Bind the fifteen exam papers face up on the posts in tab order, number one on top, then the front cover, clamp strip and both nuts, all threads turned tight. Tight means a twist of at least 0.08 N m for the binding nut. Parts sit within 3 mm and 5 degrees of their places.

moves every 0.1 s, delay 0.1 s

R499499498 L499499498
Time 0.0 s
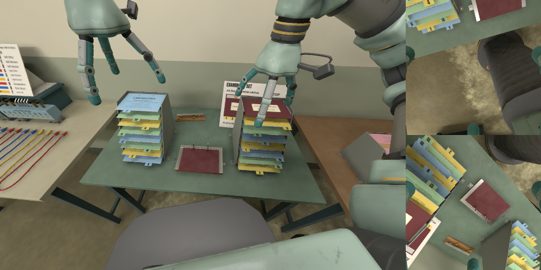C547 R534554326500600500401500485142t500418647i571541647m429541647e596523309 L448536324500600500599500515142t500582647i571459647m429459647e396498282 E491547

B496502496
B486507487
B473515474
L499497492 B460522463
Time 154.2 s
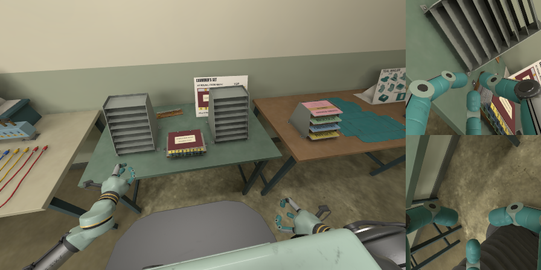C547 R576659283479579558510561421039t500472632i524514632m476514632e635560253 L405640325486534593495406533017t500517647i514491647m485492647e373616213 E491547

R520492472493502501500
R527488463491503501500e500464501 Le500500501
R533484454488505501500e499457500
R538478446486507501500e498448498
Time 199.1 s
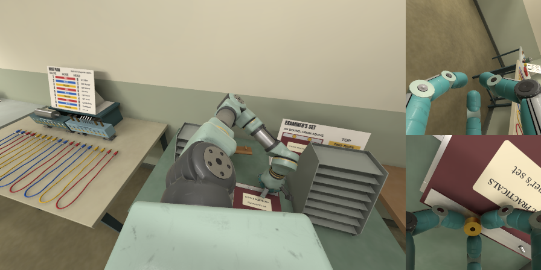C542 R569660323500600500402500520022t500481632i517509632m484510632e523570365 L377642163406534508466406503017t500517647i514491647m485492647e478618106 E414542

Rm498500500
R501499499500488500500
R501499499500466500500
R501499499500445500500e497506500
R500499499500431500500
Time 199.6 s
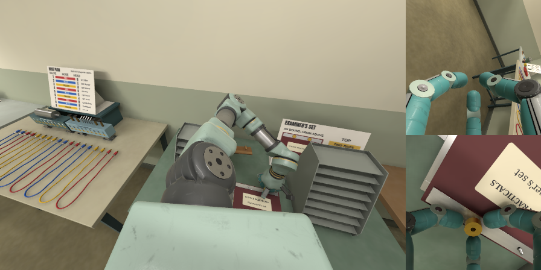C542 R569660323500600500401501511027t500479632i518510632m481511632e523570365 L377642163406534508466406503017t500517647i514491647m485492647e478618106 E414542

R500499499500426500500
R500499499500425500500
R501500499500425500500
R501500499500424500500
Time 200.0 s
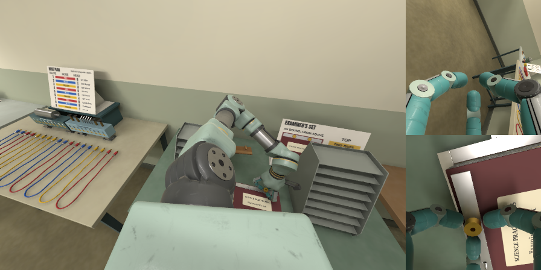C542 R569660323500600500415500447027t500479632i519511632m481511632e522572365 L377642163406534508466406503017t500517647i514491647m485492647e478618106 E414542

R501500500500424500500
R501499500500424500500
R500499500500424501500e496507500
R500499499500424501500
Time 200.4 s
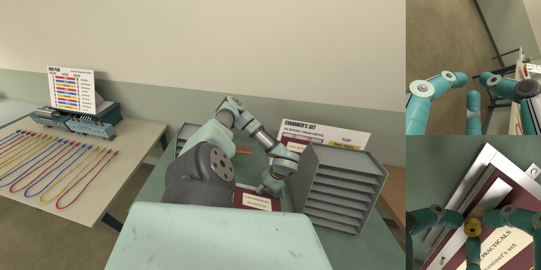C542 R570660323500600500491500400027t500479632i519511632m481511632e521573365 L377642163406534508466406503017t500517647i514491647m485492647e478618106 E414542

R500499499500424500500
R501499499500424500500
R501499499500424500500
R500500499500424500500
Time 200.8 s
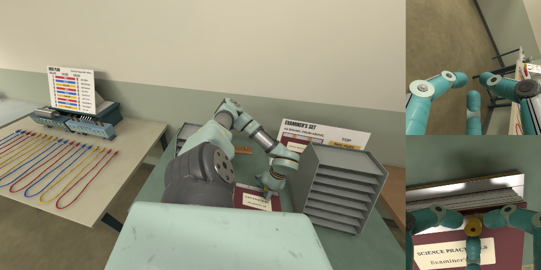C542 R570660323500600500567500426027t500479632i519511632m481511632e520575365 L377642163406534508466406503017t500517647i514491647m485492647e478618106 E414542

R501499499500424500500
R500499499500425500500e496508499
R501499499500425500500
R500500499500424500500
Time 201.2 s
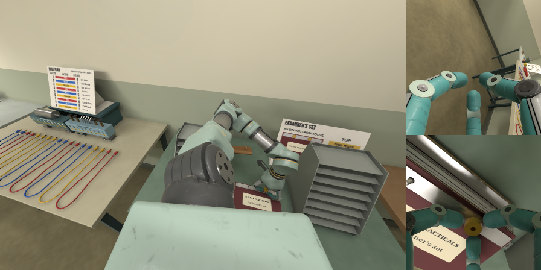C542 R570660322500600500599500489027t500479632i519511632m481511632e520577365 L377642163406534508466406503017t500517647i514491647m485492647e478618106 E414542

R500499500500424500500
R500499500500424500500
R500499500500424500500e499501500
R501499499500424500500
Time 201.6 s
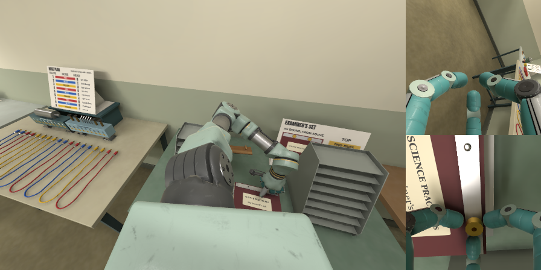C542 R570660322500600500569500572027t500479632i519511632m481511632e518579364 L377642163406534508466406503017t500517647i514491647m485492647e478618106 E414542

R501499499500424500500
R501499500500424500500e500500500
R500499500500424500500t500505500i496498500m504498500
R500499500500424500500
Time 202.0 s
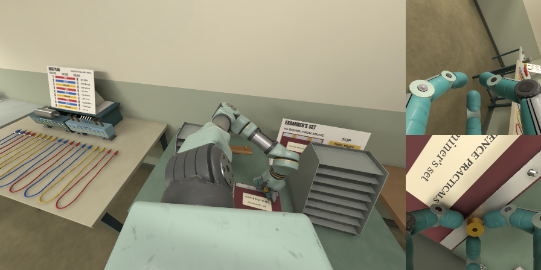C542 R570660322500600500504500600027t500479632i519511632m481511632e518580364 L377642163406534508466406503017t500517647i514491647m485492647e478618106 E414542

R500499500500449500500m504498500
R500500499500493500500t500503500i496498500m504498500
R501499499500535500500t500503500i496498500m504498500
R501499499500561500500i501500500m500499500
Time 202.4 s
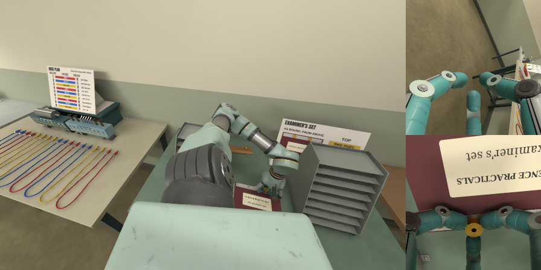C542 R570660323500600500438500578018t500484632i515509632m485509633e518580364 L377642163406534508466406503017t500517647i514491647m485492647e478618106 E414542

R501499499500572500500t500500499i498499498m502498498
R501499499500575500500t500501498i495497496m505496496
R500499500500576500500t500503497i491496494m508495494
R500499500500576500500i492497496m507496496
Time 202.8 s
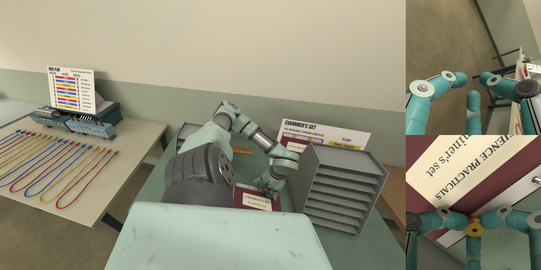C542 R570660322500600500503500600017t500484632i515508632m486508632e519578365 L377642163406534508466406503017t500517647i514491647m485492647e478618106 E414542

R501499499500576500500
R501499499500575500500
R501498499500575500500
R501498499500576500500
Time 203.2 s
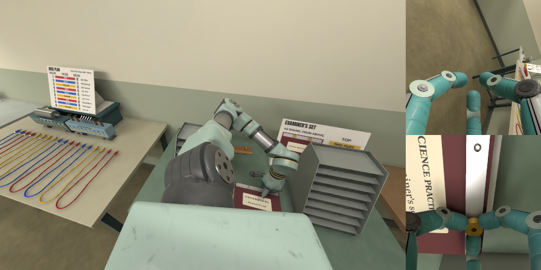C542 R570660322500600499575500566015t500485631i514507632m487507632e520575365 L377642163406534508466406503017t500517647i514491647m485492647e478618106 E414542

R501498499500576500500
R501499499501576500500
R501499499501576500500
R501499499501576500500
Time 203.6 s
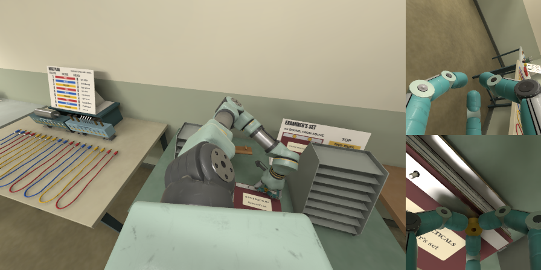C542 R570660322500600499599500490015t500484631i514507632m487507632e521574365 L377642163406534508466406503017t500517647i514491647m485492647e478618106 E414542

R501498499500576500500
R501498499500576500500
R501498499500576500500e499501500
R501499499500576500500
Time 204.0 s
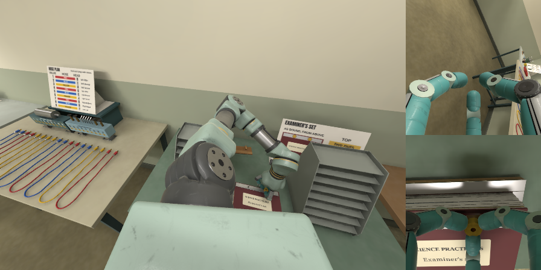C542 R570660322500600500560500420015t500484632i514507632m487507632e523572365 L377642163406534508466406503017t500517647i514491647m485492647e478618106 E414542

R501499499500576500500
R501499499500576500500e500500500
R501498499501576500500
R501498499501575500500
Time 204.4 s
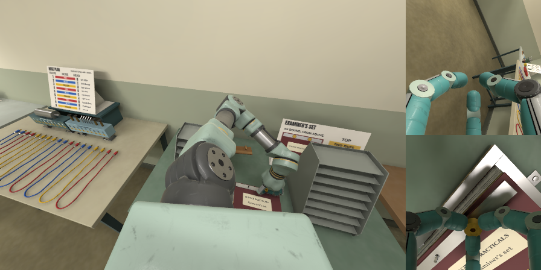C542 R570660322500600500492500400015t500484632i514507632m486507632e522572365 L377642163406534508466406503017t500517647i514491647m485492647e478618106 E414542

R501498499501575500500e500500500
R501499499500576500500e498502500
R501499499500576500500t500502499i497499498m504498498
R501499499500576500500t500499500i500499500m501500500
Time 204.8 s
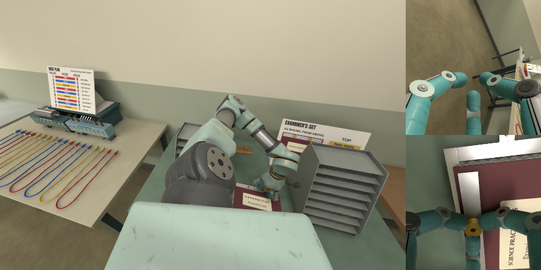C542 R570660322500600501422501437015t500484631i513507632m486507632e522572365 L377642163406534508466406503017t500517647i514491647m485492647e478618106 E414542

R501498499500563500500t500498500i501500500m499501500
R501498499500542500500t500497500i502501500m498501500
R500499499t500496500i503503499m497501499
Rm497501499
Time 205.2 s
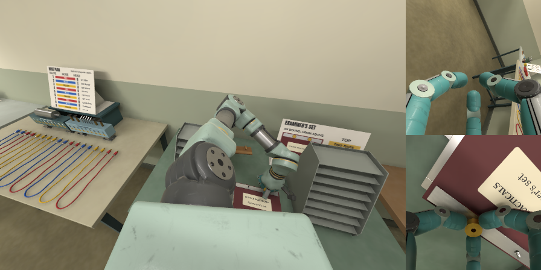C542 R570660322501600500401501514019t500482632i515507632m484509633e523572365 L377642163406534508466406503017t500517647i514491647m485492647e478618106 E414542

hold
Rt500499500i502501500m498501500
R500499500500496501500i502501501
R500499500500477501500t500499501m499501500
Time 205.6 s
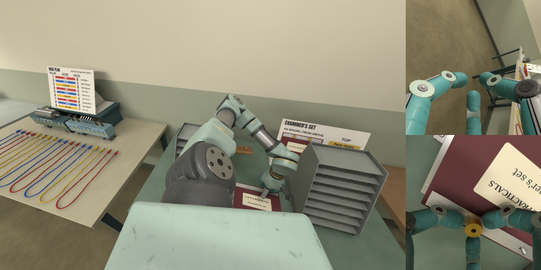C542 R570660322501600500402501521025t500479632i518510631m482510632e522571365 L377642163406534508466406503017t500517647i514491647m485492647e478618106 E414542

R501499500500455500500
R501499499500438500500
R500499499500430500500e496507500
R500499499500427500500
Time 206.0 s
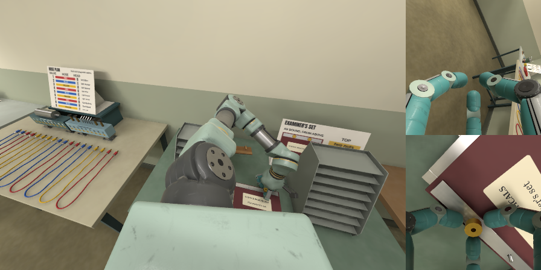C542 R570660323500600500401500485028t500478633i519510632m481511632e522572365 L377642163406534508466406503017t500517647i514491647m485492647e478618106 E414542

R499500500500426500500
R500499500500425500500
R501499500500425500500
R501499499500425500500
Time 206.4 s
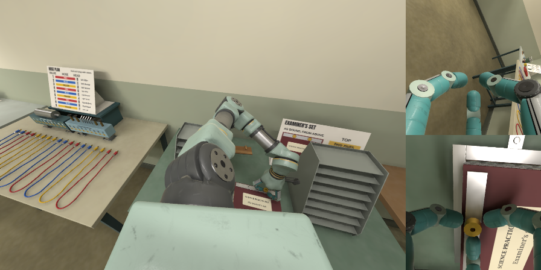C542 R569660323500600500442500419028t500478633i519510632m481511632e521574365 L377642163406534508466406503017t500517647i514491647m485492647e478618106 E414542

R501499499500426500500
R500499499500426500500
R500499500500426500500e497507499
R500499500500425501500
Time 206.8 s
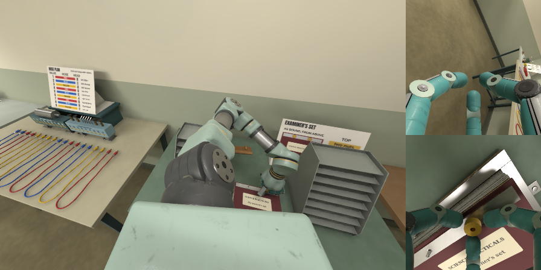C542 R569660323500600500519500402028t500478633i519510632m481511632e521575365 L377642163406534508466406503017t500517647i514491647m485492647e478618106 E414542

R500499500500425501500
R500499499500425500500
R500499499500426500500
R500499499500426500500
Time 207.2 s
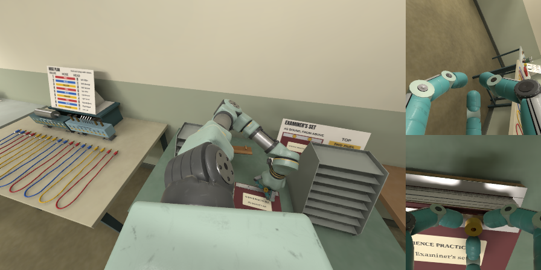C542 R569660323500600500584500446028t500478633i519510632m481511632e520577365 L377642163406534508466406503017t500517647i514491647m485492647e478618106 E414542

R501499500500426500500e495508499
R501500500500425500500
R501500500500425500500e498505499
R500500500500425500500
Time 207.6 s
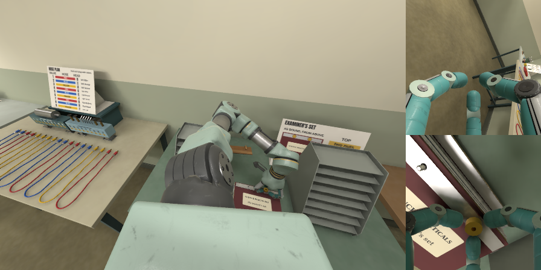C542 R569660323500600500597500523028t500478633i519510632m481511632e518579364 L377642163406534508466406503017t500517647i514491647m485492647e478618106 E414542

R500499499500426500500e500498501
R500498499500426500500
R500498499500426500500t500505500i496498500m503498500
R500499500500425500500m504498500e500499500
